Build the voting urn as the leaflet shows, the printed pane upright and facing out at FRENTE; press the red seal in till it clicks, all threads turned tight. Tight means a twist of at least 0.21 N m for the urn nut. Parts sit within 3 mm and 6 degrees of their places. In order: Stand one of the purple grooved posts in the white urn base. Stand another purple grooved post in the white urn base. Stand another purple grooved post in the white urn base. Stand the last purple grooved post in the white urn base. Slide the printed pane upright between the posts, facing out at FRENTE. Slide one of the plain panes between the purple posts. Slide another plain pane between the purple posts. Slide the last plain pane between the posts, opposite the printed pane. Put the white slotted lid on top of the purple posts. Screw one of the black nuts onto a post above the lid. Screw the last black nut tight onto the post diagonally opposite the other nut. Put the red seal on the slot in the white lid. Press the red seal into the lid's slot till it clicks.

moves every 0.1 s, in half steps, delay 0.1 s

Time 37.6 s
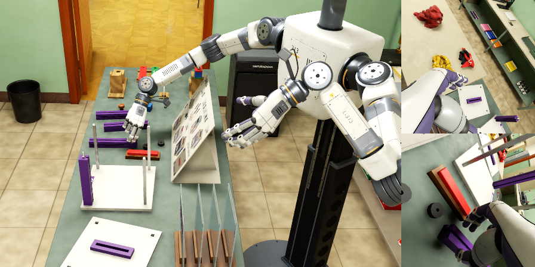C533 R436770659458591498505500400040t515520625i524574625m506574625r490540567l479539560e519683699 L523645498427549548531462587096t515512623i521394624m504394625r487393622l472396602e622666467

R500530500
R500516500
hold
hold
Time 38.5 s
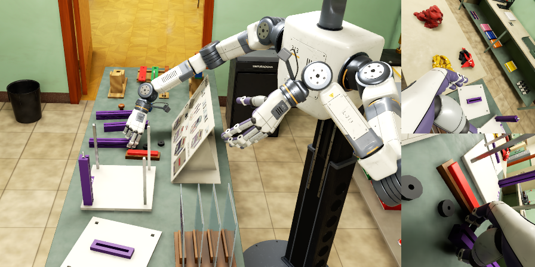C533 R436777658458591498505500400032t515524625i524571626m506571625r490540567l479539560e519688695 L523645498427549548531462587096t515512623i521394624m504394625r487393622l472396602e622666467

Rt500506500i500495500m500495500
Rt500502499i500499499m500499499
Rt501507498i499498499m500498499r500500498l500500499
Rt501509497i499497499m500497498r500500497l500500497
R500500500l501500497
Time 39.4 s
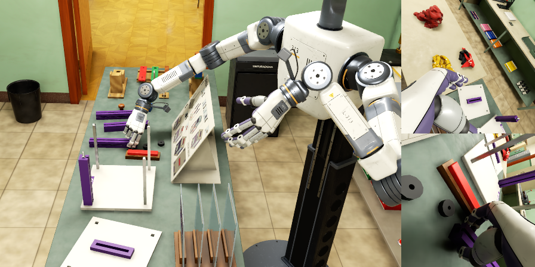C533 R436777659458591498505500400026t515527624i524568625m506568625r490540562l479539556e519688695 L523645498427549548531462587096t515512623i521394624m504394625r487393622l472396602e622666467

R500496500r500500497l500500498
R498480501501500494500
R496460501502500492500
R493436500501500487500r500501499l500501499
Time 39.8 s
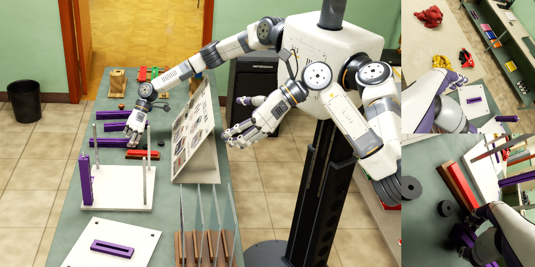C533 R436776659459591498505500400026t515527624i524568625m506568625r490540559l479540553e519687695 L523645498427549548531462587096t515512623i521394624m504394625r487393622l472396602e622666467

R493422500501500483500
R487412499500500478500
R483410499501500476500r499501499
R480412499501500473500
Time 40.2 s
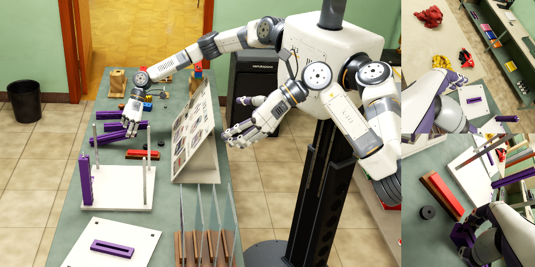C533 R434762659468595498505500400026t515527624i524568625m506568625r490541558l479541552e515679699 L523645498427549548531462587096t515512623i521394624m504394625r487393622l472396602e622666467

R477412498501500473500e459464482
R477410498501500473500
R477404501502500474500
R481402501502500477500
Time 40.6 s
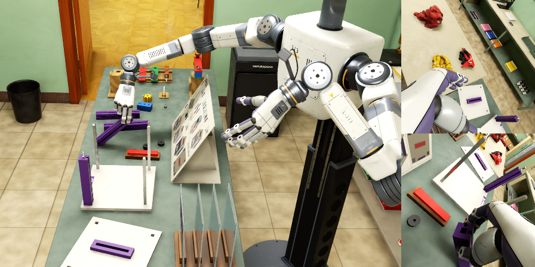C533 R431745658486599499505500400026t515527624i524568625m506568625r490541558l478541552e508672696 L523645498427549547531462587096t515512623i521394624m504394625r487393622l472396602e622666467

R486404500502500482500
R492422498501500487500
R494442499
R497468499501500497500
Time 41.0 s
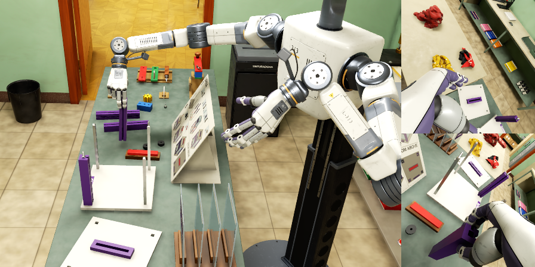C533 R429729658498600500505500400026t515527624i524568625m506568625r490541558l478541552e503667692 L523645498427549547531462587096t515512623i521394624m504394625r487393622l472396602e621666467

hold
hold
hold
hold
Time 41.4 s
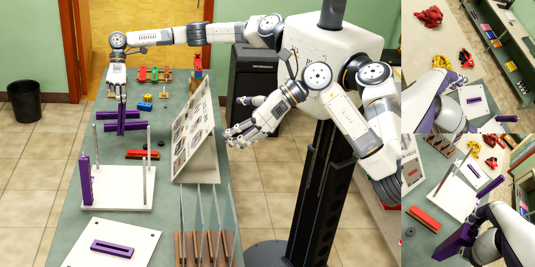C533 R428723658500600500505500400026t515527624i524568625m506568625r490541558l478541552e502665692 L523645498427549548531462587096t515512623i521394624m504394625r487393622l472396602e621666467

R507486488499500498500t500512497i499494499m500494498r500501500
R514470474499500496500t500517495i499492498m500492497r500501499
R523444456501500494500i499491498l500501499
R532428443500500493500t501517495r500501499
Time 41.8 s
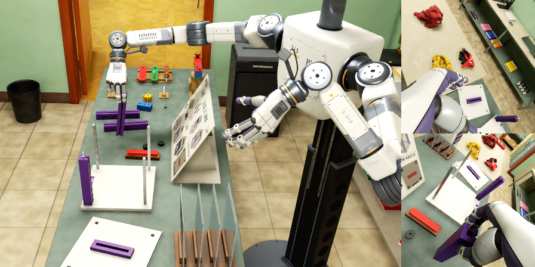C533 R429721656501600500505500400026t515527624i524567625m506568625r490542558l478541552e503665693 L523645498427549548531462587096t515512623i521394624m504394625r487393622l472396602e622666467

R535412433500502493500m500492497r500501499
R537406432499502491500e501470512
R538402431499502491500
R539404433501502490500
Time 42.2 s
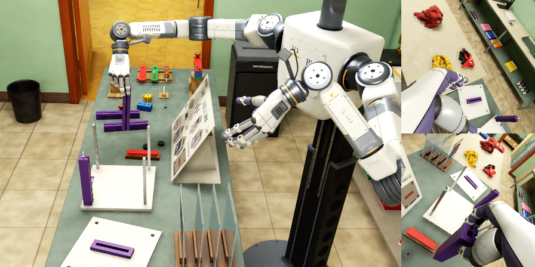C533 R436706644506600500505500400025t515527624i524567625m506568625r490543557l478542551e504660696 L523645498427549548531462587096t515512623i521394624m504394625r487393622l472396602e622666467

R541404432502502492500
R544404430500502493500
R549410426498502494500
R554418426
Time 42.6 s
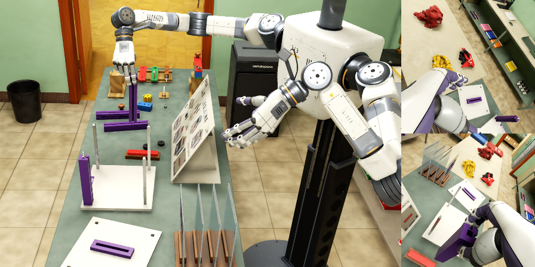C533 R444687631511599501503501400025t515527624i524567625m507568625r490543556l478542551e502656695 L523645498427549547531462587096t515512623i521394624m504394625r487393622l472396602e622666467

R558430428495504496500
R557444433492504498500
R543476452490504499500
R524504472490502499500
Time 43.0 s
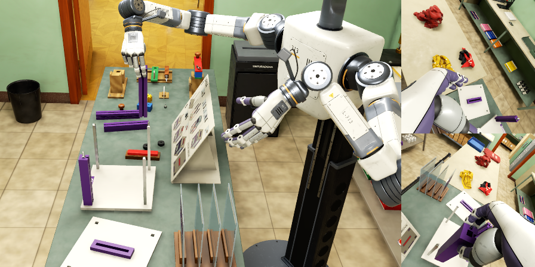C533 R455673617513599498501498400025t515527624i524567625m507568625r490543556l478542551e501655694 L523645498427549548531462587096t515512623i521394624m504394625r487393622l472396602e622666467

R509514489t503517496
hold
hold
R500500500
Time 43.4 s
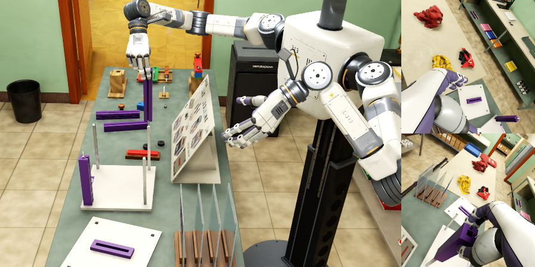C533 R458674613514599494501494400025t515527624i524567625m507568625r490543556l478542551e502655695 L523645498427549548531462587096t515512623i521394624m504394625r487393622l472396602e622666467

hold
Rt501517495m499492498l501499501
hold
hold
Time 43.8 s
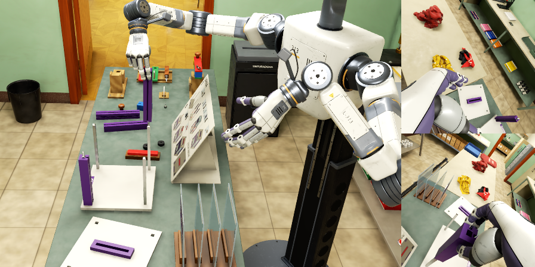C533 R458674613514599494501494400025t516527625i524567625m507568625r490543556l478542551e502656695 L523645498427549548531462587096t515512623i521394624m504394625r487393622l472396602e622666467

Rl501499501
Rr500500499
Rl501499501
hold
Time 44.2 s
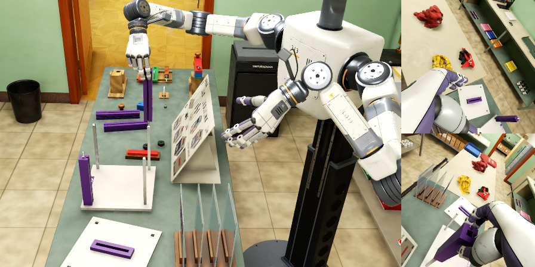C533 R458674613514599494501494400025t515527624i524567625m506568625r490543557l479540552e502656695 L523645498427549548531462587096t515512623i521394624m504394625r487393622l472396602e622666467

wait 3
R500502500
R501506502
R499510503
R499512503e504496507
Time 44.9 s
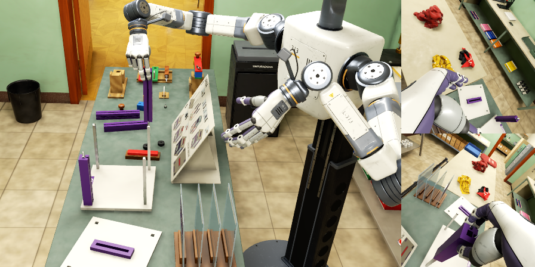C533 R458675614514599494501494400025t515527624i524567625m506568625r490543556l479540553e502656695 L523645498427549548531462587096t515512623i521394624m504394625r487393622l472396602e622666467

R500512500e504496507
R500512500
R502514499
R500516500
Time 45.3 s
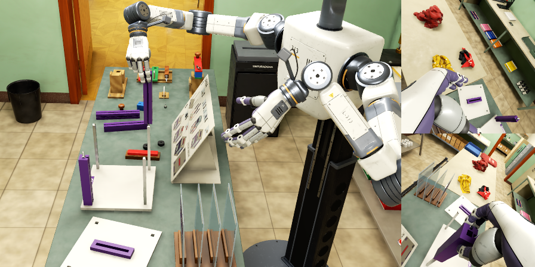C533 R458677614514599494501494400025t515527624i524567625m506568625r490543556l479540553e503655696 L523645498427549547531462587096t515512623i521394624m504394625r487393622l472396602e621666467

R500512500
hold
hold
hold
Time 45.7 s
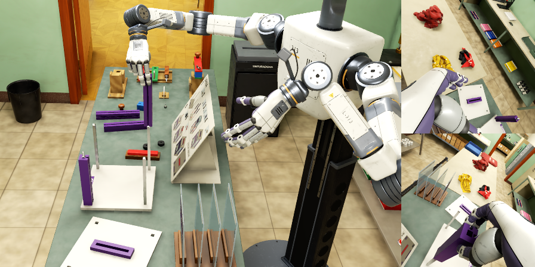C533 R458680614514599494501494400025t515527624i524567625m506568625r490543556l479540553e503656696 L523645498427549548531462587096t515512623i521394624m504394625r487393622l472396602e621666467

R502514499
R502532499503500501500
R502554499
R502568499
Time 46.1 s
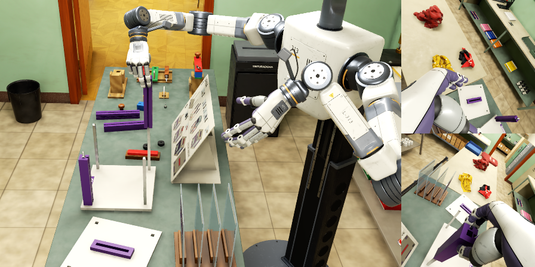C533 R458682614514599494501494400025t515527624i524567625m506568625r490543556l479540553e503656697 L523645498427549548531462587096t515512623i521394624m504394625r487393622l472396602e621666467

R502580499
R502588499
R500592500
R501594502
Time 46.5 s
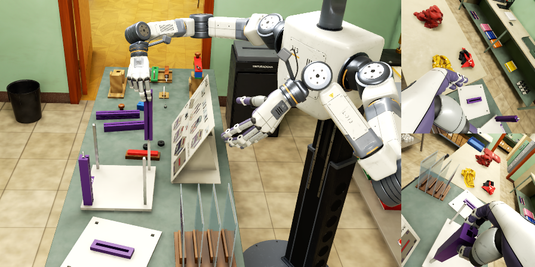C533 R458697613513599495501495400025t515527624i524567625m506568625r490543556l479540553e505660698 L523645498427549548531462587096t515512623i521394624m504394625r487393622l472396602e621666467

R501592502
R500592500e503524493
R500588500e501524490
R500584500e501524490
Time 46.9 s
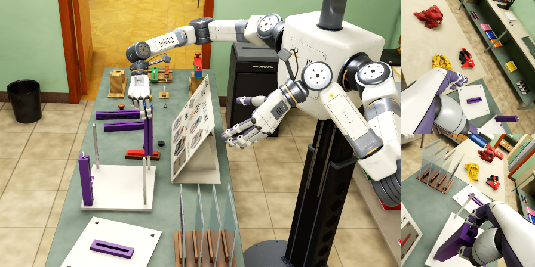C533 R458713613514599495500495400025t515527624i524567625m506568625r490543556l479540553e506665697 L523645498427549548531462587096t515512623i521394624m504394625r487393622l472396602e621666467

R500566500
R502550499
R500532500
R503524501
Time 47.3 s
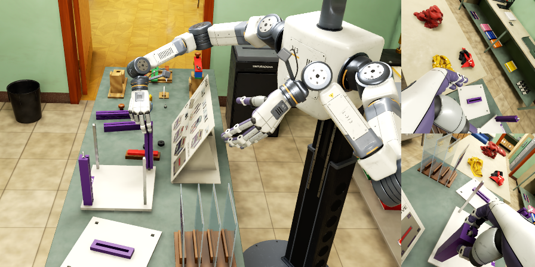C533 R458729613514599495500495400025t515527624i524567625m506568625r490543556l479540553e506669695 L523645498427549547531462587096t515512623i521394624m504394625r487393622l472396602e621666466

R501514502
hold
hold
R500502500t501513496i499494498m500494498l500499501
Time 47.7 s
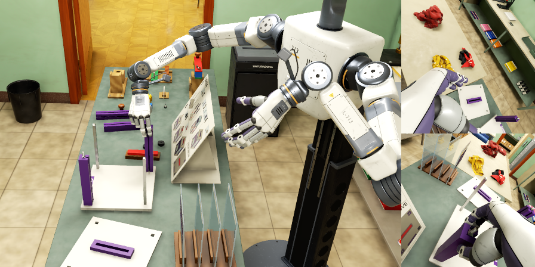C533 R458732613513599495500495400025t515528624i524567625m506568625r490543556l479540553e507670695 L523645498427549548531462587096t515512623i521394624m504394625r487393622l472396602e621666466

Rt500504499i500498499m500498499
Rt500499500i500501500m500501500l500501500
Rt500497500i500503500m500503500l500501500
Rt500495500i500505500m500505500
Rt500490500i500509500m500509500r500498504l501499502
Rt500493500i500506500m500505500r500499504l501499504
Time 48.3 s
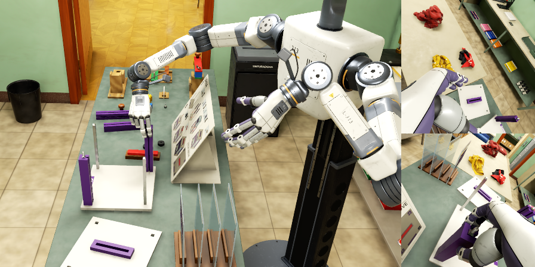C533 R458733614513599495500495400034t515523624i524572625m506572625r490543556l478540553e507670695 L523645498427549548531462587096t515512623i521394624m504394625r487393622l472396602e621666467

Ri500503500r500498507
hold
Rr500500504l500500502
Rr500500502
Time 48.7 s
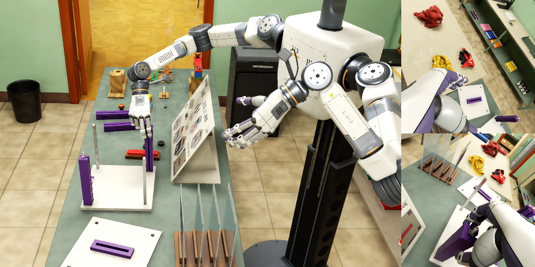C533 R458733614513599495500495400044t515518624i524576625m506576625r490540563l479539557e507670695 L523645498427549548531462587096t515512623i521394624m504394625r487393622l472396602e621666467

Rr500500502l500500502
hold
Rr500500502
R500490500t500504500i499499500m500498500r500500501
R500472500t501513498i499494500m500494499r500500499l500501499
R496448501502504499500t500506499i499497500m500497499r500499500l501500500
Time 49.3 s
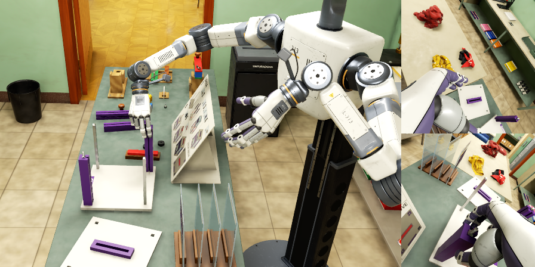C533 R458731613513599495500495400041t515519624i524576625m506575625r490540566l479539559e507670695 L523645498427549548531462587096t515512623i521394624m504394625r487393622l472396602e621666466

R491426501504510499500t500498500i500499500m500501500l500500501
R480430506510524501500r500500501
R465458509517540501500
R454490514523552502500i500501500
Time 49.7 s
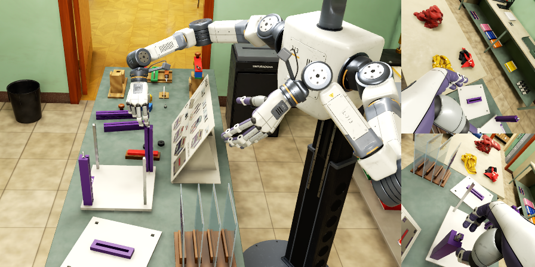C533 R456720614513599497493498400038t515521624i523573625m506574625r490540566l478539560e506665697 L523645498427549548531462587096t515512623i521394624m504394625r487393622l472396602e621666467

R448504516519558504500
R448510520514560507500
R449512524508560509500
R450518529504560509500
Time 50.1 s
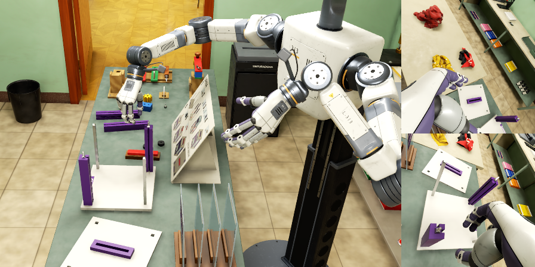C533 R446720618511599505453510412040t515520624i523574625m506575625r490540566l478539560e505663697 L523645498427549548531462587096t515512623i521394624m504394625r487393622l472396602e621666466

R450522533499560513500
R446524538494560516500
R448530544489560517500
R448536552486558514500
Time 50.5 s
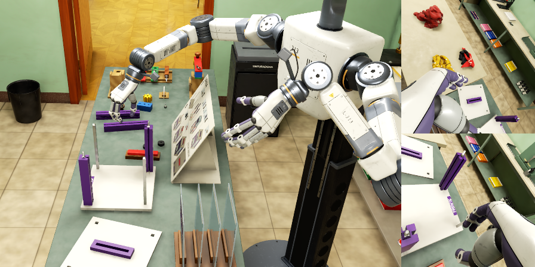C533 R435724624504600501422504437040t515519624i523574625m506575625r490540566l478539560e507662699 L523645498427549548531462587096t515512623i521394624m504394625r487393622l472396602e621666467

R450542558481558515500
R451546567479558512500
R455552573478558510500
R458556578478558507500e513518506
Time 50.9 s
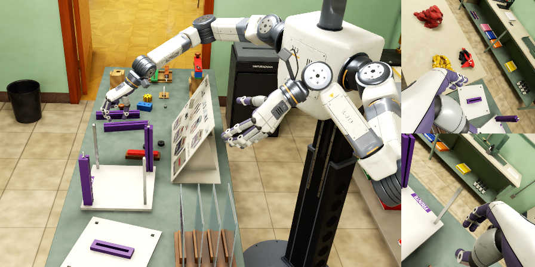C533 R425732635494599489405491472040t515519624i523574625m506575625r490540566l478539560e510664702 L523645498427549548531462587096t515512623i521394624m504394625r487393622l472396602e621666466

R462558580477558506500
R467556580478558503500
R473556578478560500500
R478552575481560496500
